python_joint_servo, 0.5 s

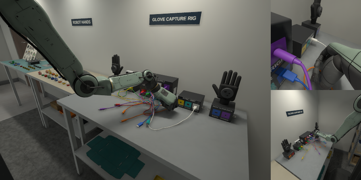R joints 19 21 70 -33 -63 86, 671 -294 12, 34 -2 -94, 0 -100 2, 0, tips 22 47 129, 25 63 131, 8 54 76, -14 51 68. Torso joints 684. Base. Camera -70 -559 467, 74 53 -40, 59 -81 1
arm.servo_j([0.328, 0.362, 1.221, -0.584, -1.104, 1.493])
arm.gripper.move(0.000)
arm.move_thumb(0.022, 0.047, 0.129)
arm.move_index(0.025, 0.063, 0.131)
arm.move_middle(0.008, 0.054, 0.076)
arm.move_ring(-0.014, 0.051, 0.068)
torso.move(0.684)
base.move(0.000, 0.000, 0.000)

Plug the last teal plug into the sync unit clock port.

arm.servo_j([0.471, 0.383, 1.257, -0.499, -1.077, 1.323])
arm.move_thumb(0.023, 0.051, 0.127)
arm.move_index(0.026, 0.059, 0.129)
arm.move_middle(0.008, 0.053, 0.078)
arm.move_ring(-0.014, 0.051, 0.069)
base.move(0.000, 0.000, 0.001)
